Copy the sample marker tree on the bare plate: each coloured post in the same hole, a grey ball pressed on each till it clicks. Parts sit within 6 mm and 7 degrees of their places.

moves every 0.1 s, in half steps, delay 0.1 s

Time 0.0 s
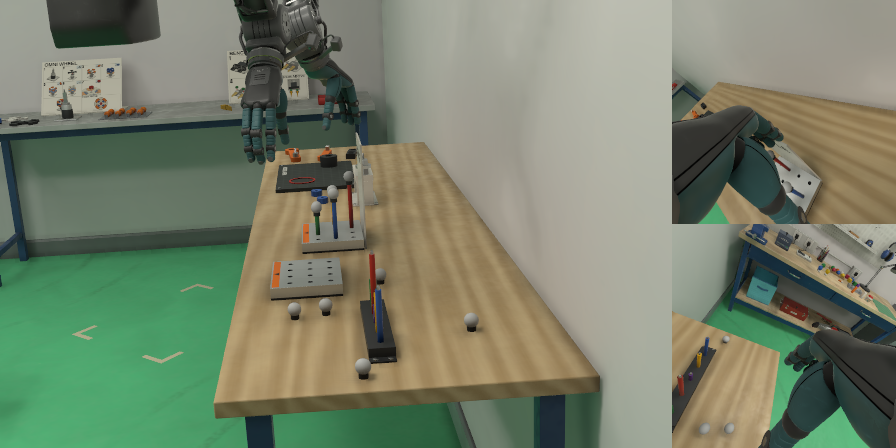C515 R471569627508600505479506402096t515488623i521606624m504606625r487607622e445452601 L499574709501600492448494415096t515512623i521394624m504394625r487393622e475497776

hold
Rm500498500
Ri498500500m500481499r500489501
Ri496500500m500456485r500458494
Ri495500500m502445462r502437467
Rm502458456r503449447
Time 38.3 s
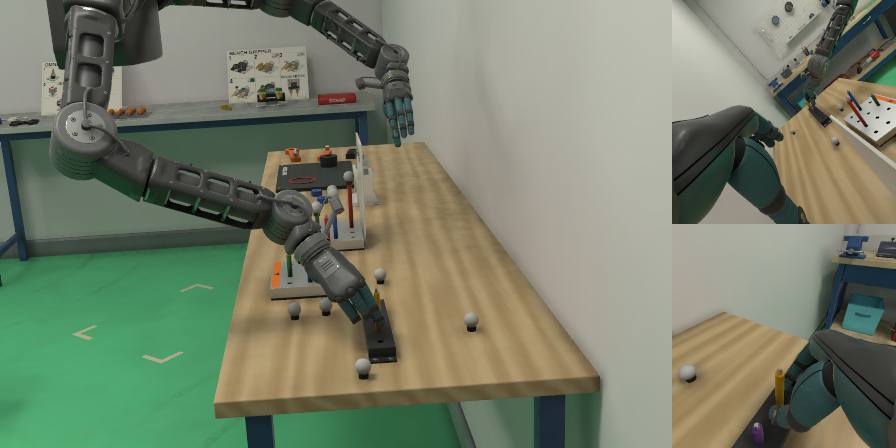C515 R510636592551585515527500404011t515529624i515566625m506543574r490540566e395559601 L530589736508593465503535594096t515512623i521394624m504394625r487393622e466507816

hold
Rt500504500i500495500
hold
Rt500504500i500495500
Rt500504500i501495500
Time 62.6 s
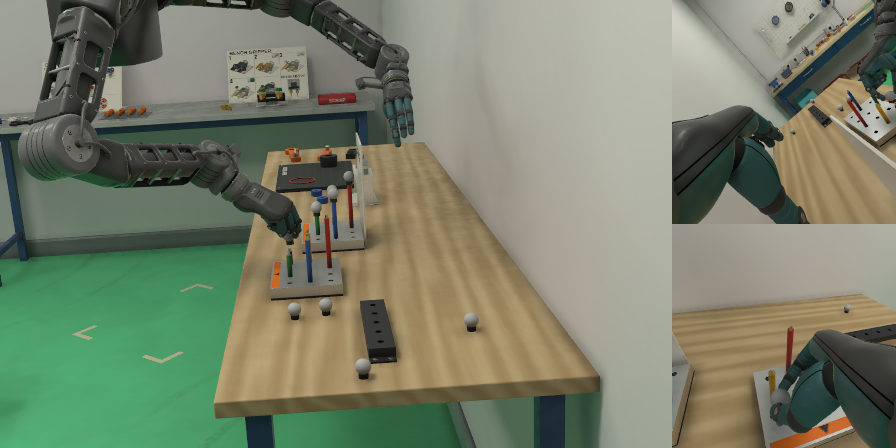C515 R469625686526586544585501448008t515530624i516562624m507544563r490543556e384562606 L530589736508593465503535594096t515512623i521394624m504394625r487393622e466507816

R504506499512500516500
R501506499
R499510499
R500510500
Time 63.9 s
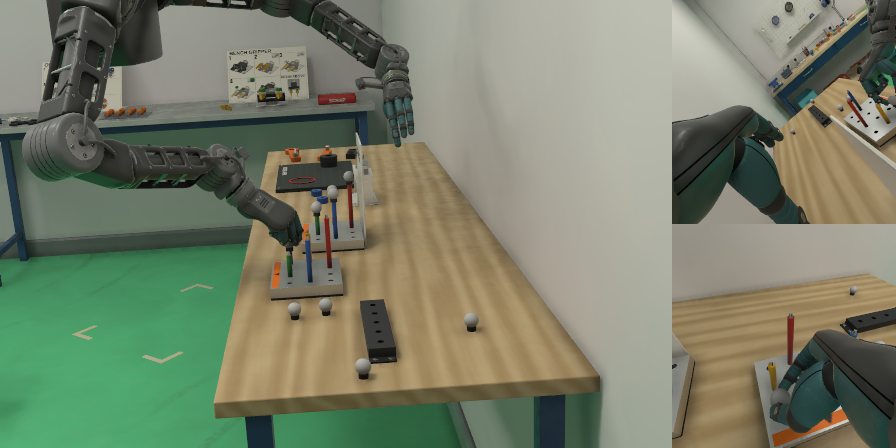C515 R470629686519585550585512448008t515530624i516562624m507544563r490543556e386561605 L530589736508593465503535594096t515512623i521394624m504394625r487393622e466507816

R492520497e501500501
R490522498e500502503
hold
Rt500535484
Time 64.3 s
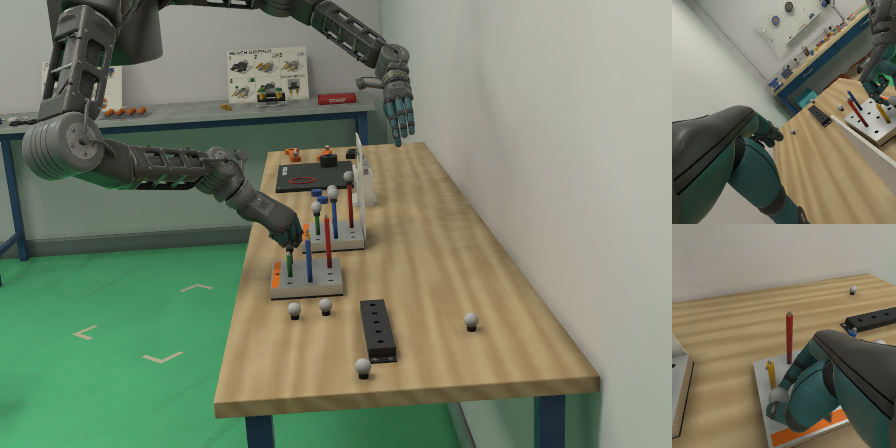C515 R470630686520584550585511448009t519530624i516561624m507545562r490543556e386561605 L530589736508593465503535594096t515512623i521394624m504394625r487393622e466507816

R493512501
R497502503
R500496503
R501490504
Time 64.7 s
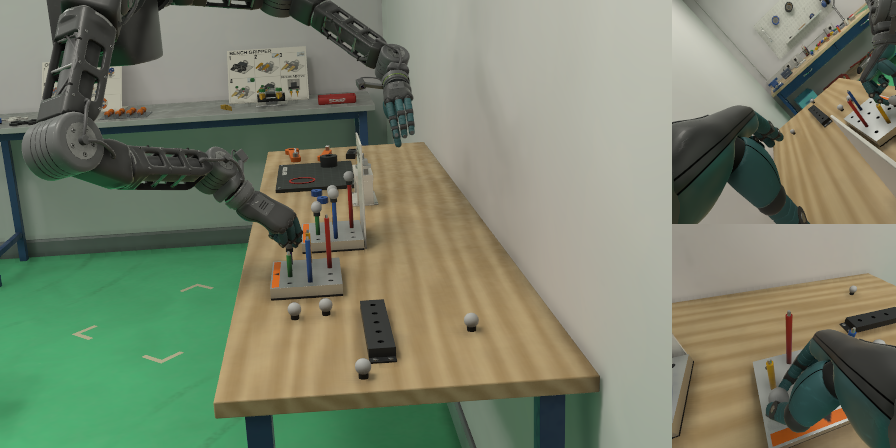C515 R469630686519585550585511448009t519530624i516561624m507545562r490543556e386561605 L530589736508593465503535594096t515512623i521394624m504394625r487393622e466507816

R503486503
R501484501t505534484
hold
R499496499
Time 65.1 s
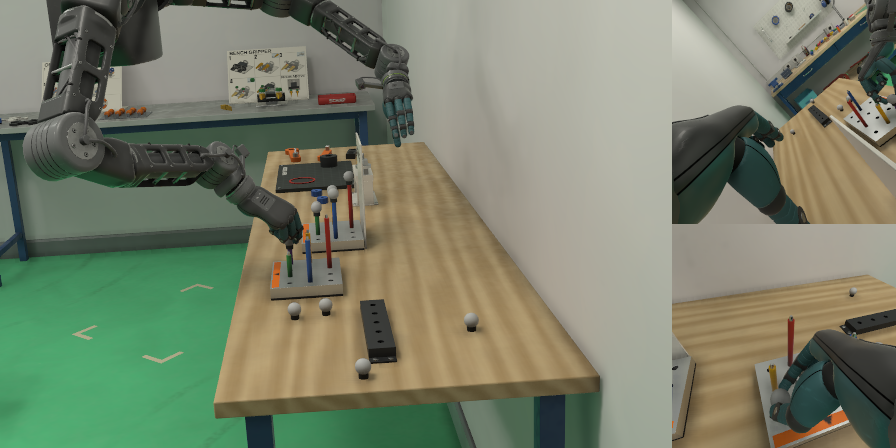C515 R470628686519585550585512448008t515530624i515562624m507545562r490543556e386561605 L530589736508593465503535594096t515512623i521394624m504394625r487393622e466507816

hold
hold
hold
R500506500t507534484
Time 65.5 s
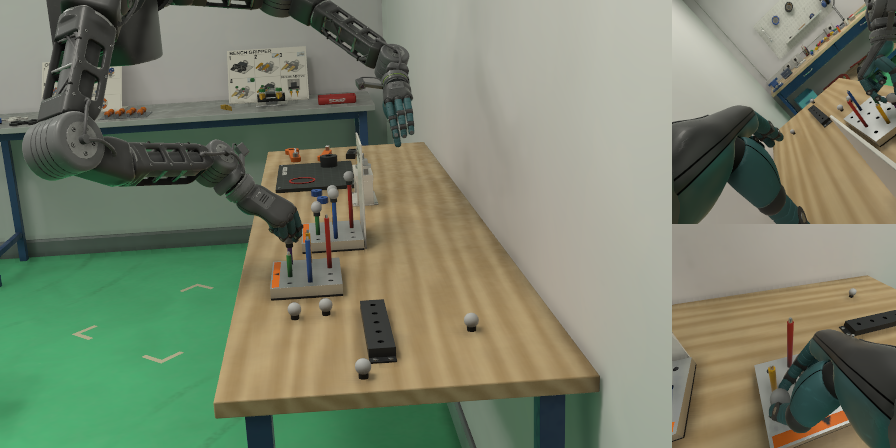C515 R470627686519585550585512448008t516530624i515562624m507545562r490543556e386561604 L530589736508593465503535594096t515512623i521394624m504394625r487393622e466507816

R500512500
R499514501
R499510501
R499506501
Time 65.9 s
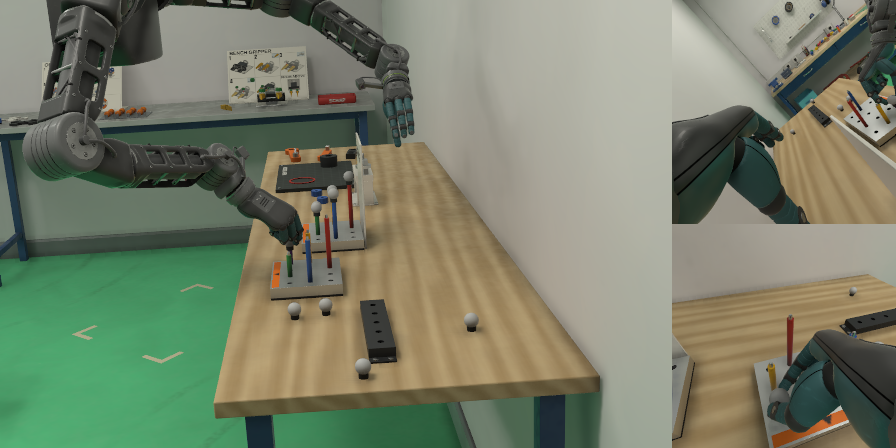C515 R470629686519585550585512448008t518530624i515562624m507545562r490543556e386561605 L530589736508593465503535594096t515512623i521394624m504394625r487393622e466507816

hold
hold
R499500501500502500500t504527489i505475489
R499500501500506500500t501509497i501491497
R499500501500506500500t500499500i500501500
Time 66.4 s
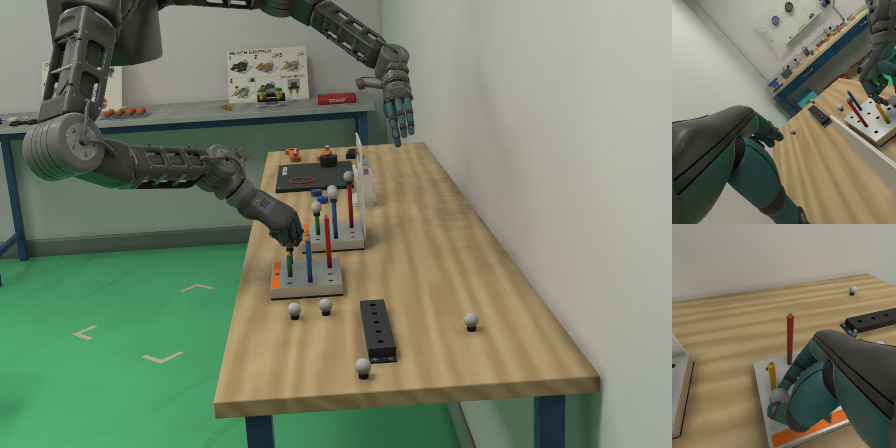C515 R470629686519585549585511448009t518530624i515562624m507545562r490543556e386561605 L530589736508593465503535594096t515512623i521394624m504394625r487393622e466507816

R499500501500506500500t500497500i500503500
R500500500500506500500t500495500i500505500
R500498500500506500500t499491500i500509500m500499505r500498504
R500482494t498493500m500499506r500499505
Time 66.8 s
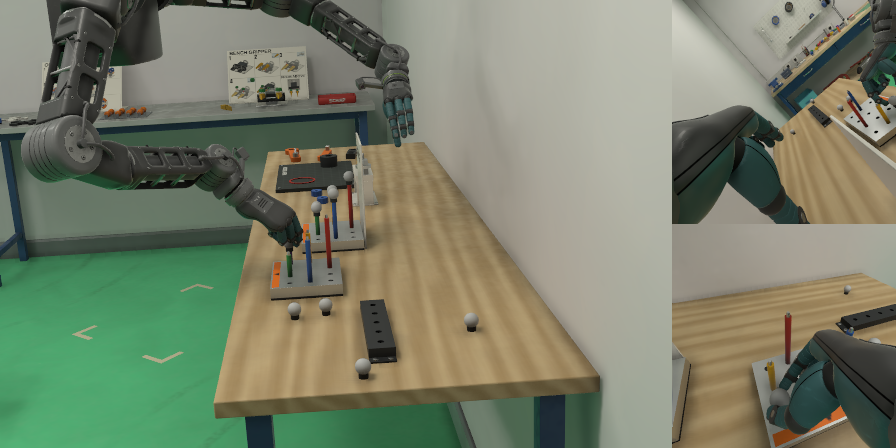C515 R469629686521585549582511444014t518527624i515565625m507545562r490543556e384563607 L530589736508593465503535594096t515512623i521394624m504394625r487393622e466507816

R496466484500502500500t498497501i500504501m500500506r500500506e504482477
R490460454497504500500m499500506r500499506
R484466424497508500500t499501500m499500505
R481478400496510498500m500499505r500499503
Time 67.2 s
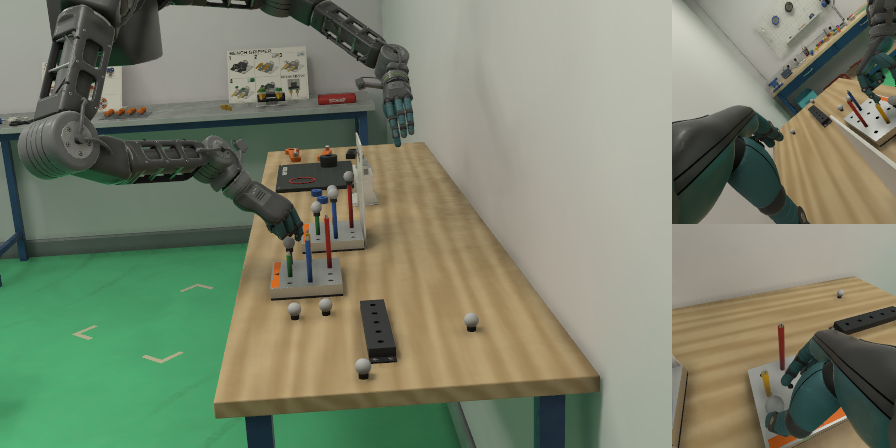C515 R469624683523585548581511442023t516521625i515572625m507544569r490541563e384559603 L530589736508593465503535594096t515512623i521394624m504394625r487393622e466507816

R484490392494512497500m500500502e488424434
R490500389494514497500m500500501r500500501e496426440
R501506390494516497500m500500501e502432452
R514512392493516498500e507446463
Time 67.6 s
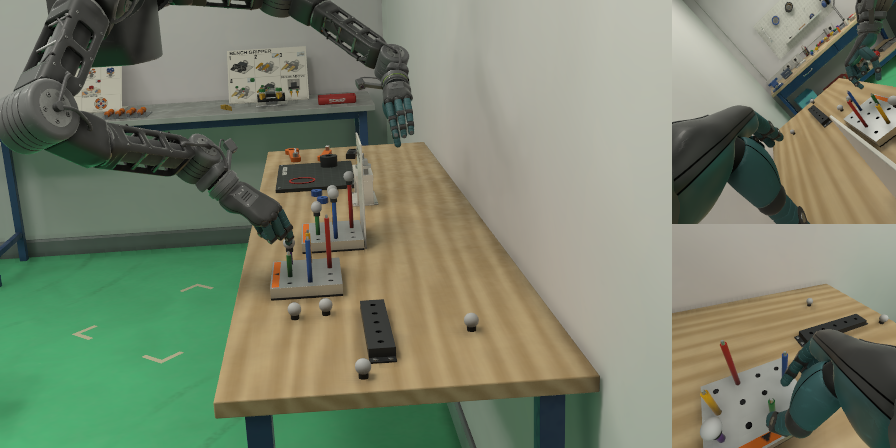C515 R466621662527586543576508435022t515521624i515572626m506544574r490540566e381545590 L530589736508593465503535594096t515512623i521394624m504394625r487393622e466507816

R528514395492516497500e511460473
R543520400493514498500e515478484
R553524407494514497500e517492492
R557528417494512497500
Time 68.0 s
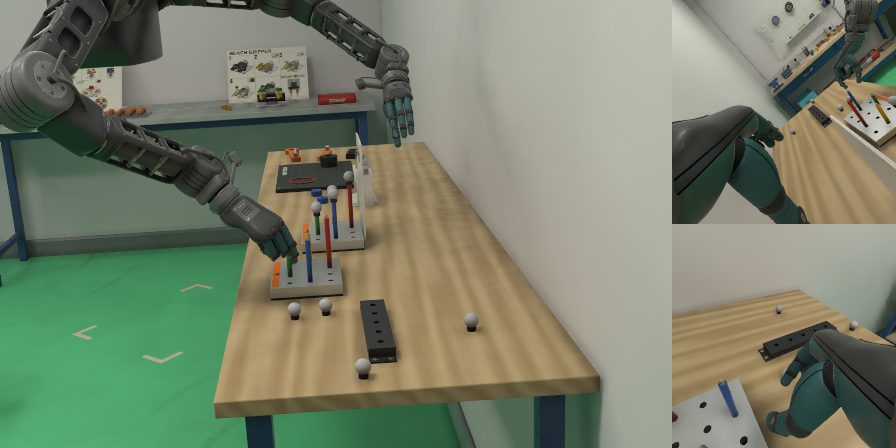C515 R471624640533587536569504427022t515521624i515572626m506544574r490540566e383536584 L530589736508593465503535594096t515512623i521394624m504394625r487393622e466507816

R555532430494512497500
R544534453
R535532476497506500500
R517522492
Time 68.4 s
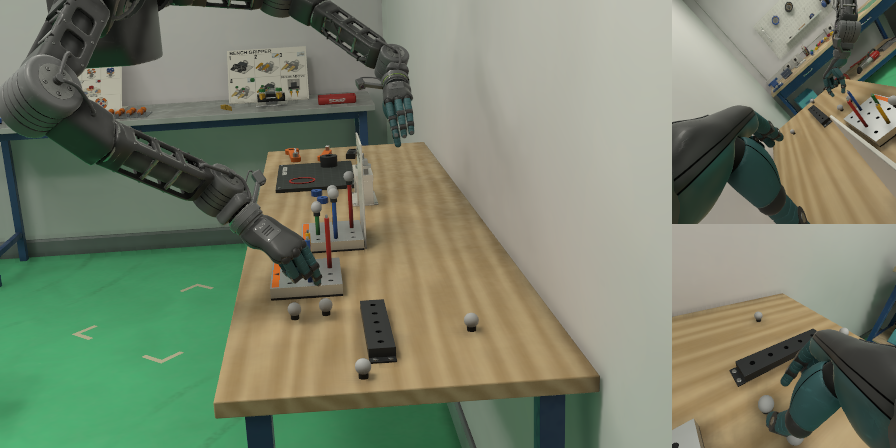C515 R482630626537588531563501422022t515521624i515572626m506544574r490540566e386539586 L530589736508593465503535594096t515512623i521394624m504394625r487393622e466507816

hold
R499502499
hold
hold
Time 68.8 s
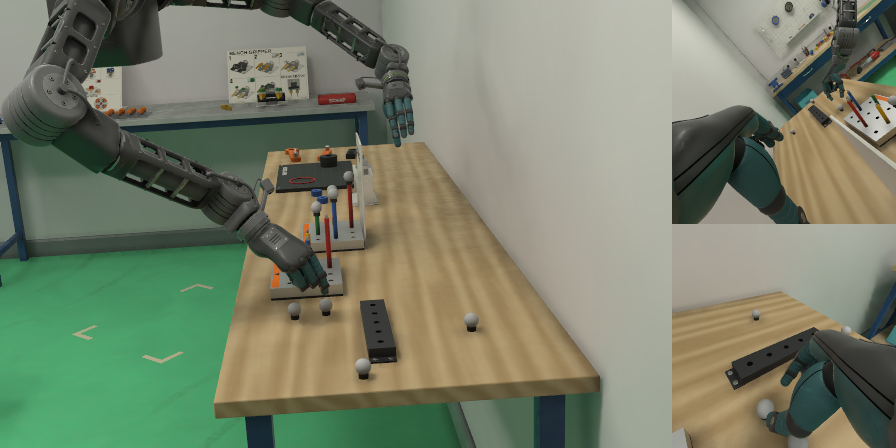C515 R484633625537588530562500422022t515521624i515572626m506544574r490540566e387542587 L530589736508593465503535594096t515512623i521394624m504394625r487393622e466507816

R505512506
R511526509
R515536513
R514536512
